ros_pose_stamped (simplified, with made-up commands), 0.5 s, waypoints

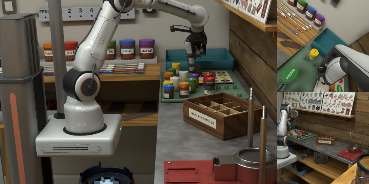R 493 493 55, 0 0 -100, -5 100 0, 21, tips 21 36 177, 21 96 178, 9 62 94, -14 58 84, -30 58 76. Base. Camera 410 -1591 509, -8 96 -26, 100 7 -4
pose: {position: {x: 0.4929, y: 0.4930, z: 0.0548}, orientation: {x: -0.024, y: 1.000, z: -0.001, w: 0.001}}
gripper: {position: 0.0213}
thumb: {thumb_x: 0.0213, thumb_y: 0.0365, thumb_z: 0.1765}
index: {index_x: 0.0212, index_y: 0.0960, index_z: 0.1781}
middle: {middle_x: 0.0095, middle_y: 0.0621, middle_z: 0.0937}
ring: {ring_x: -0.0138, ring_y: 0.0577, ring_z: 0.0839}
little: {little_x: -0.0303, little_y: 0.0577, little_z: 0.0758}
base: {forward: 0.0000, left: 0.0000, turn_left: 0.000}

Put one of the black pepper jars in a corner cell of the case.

pose: {position: {x: 0.5046, y: 0.4936, z: 0.0807}, orientation: {x: -0.023, y: 1.000, z: -0.001, w: 0.001}}
gripper: {position: 0.0056}
thumb: {thumb_x: 0.0213, thumb_y: 0.0385, thumb_z: 0.1757}
index: {index_x: 0.0214, index_y: 0.0925, index_z: 0.1777}
middle: {middle_x: 0.0095, middle_y: 0.0627, middle_z: 0.0963}
ring: {ring_x: -0.0139, ring_y: 0.0587, ring_z: 0.0860}
little: {little_x: -0.0304, little_y: 0.0567, little_z: 0.0778}
base: {forward: 0.0003, left: 0.0000, turn_left: 0.000}
